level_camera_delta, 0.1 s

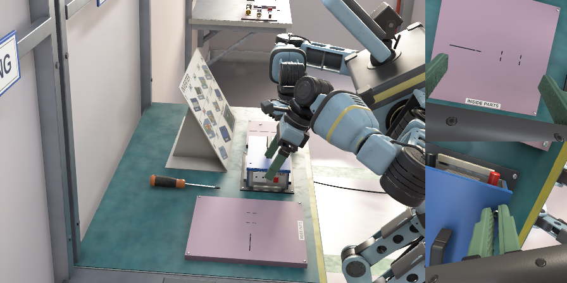R 251 809 1817, 0 100 1, 90 0 43, 7. L 160 691 1396, -43 90 3, 8 0 100, 110. Base. Camera 877, 1 41 91, 100 -3 0

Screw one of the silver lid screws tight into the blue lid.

R500500501500502501493 L500500500 B500500500
